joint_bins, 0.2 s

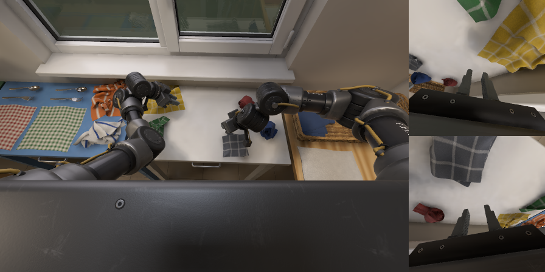R joints 60 29 -88 113 -61 -49 125, 474 -102 909, 40 25 -88, -51 86 1, 34. L joints 36 -14 45 67 -84 -88 -12, 610 139 896, 28 -52 -81, 89 46 1, 22. Torso joints 864. Base. Head 0 64. Camera 112 -1 1538, 44 0 -90, 0 -100 0

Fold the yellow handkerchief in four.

129 121 129 105 151 145 82 72 138 124 173 133 132 102 93 52 129 128 128 128 128 128
